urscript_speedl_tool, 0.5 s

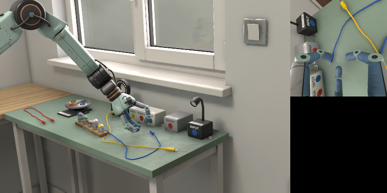R -45 555 1539, 59 80 -11, -81 59 -1, 37, tips 0 -27 133, 23 13 133, -23 13 133. Base. Camera 601, -2 27 96, 100 6 0

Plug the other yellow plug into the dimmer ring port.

speedl(in_tool([0.203, -0.097, 0.112, -0.05, 0.27, 0.66]), a=5)
rq_move(189)
set_thumb([0.000, 0.000, 0.000])
set_index([0.000, 0.000, 0.000])
set_middle([0.000, 0.000, 0.000])
set_base([0.000, 0.000, 0.000])
